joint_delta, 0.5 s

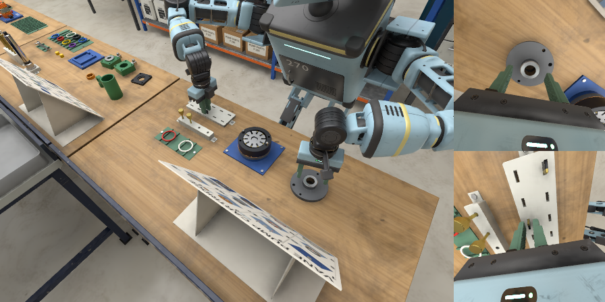R joints 141 58 -116 124 -86 77 -27, 430 -267 854, 0 0 -100, -100 -1 0, 16. L joints 130 48 -98 112 -86 86 -98, 486 224 878, 1 0 -100, 33 -94 0, 66. Torso joints 342. Base. Camera 939 324 1522, -45 -44 -77, -64 77 -7

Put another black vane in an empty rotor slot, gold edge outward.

R510499497500508502499484 B500500500
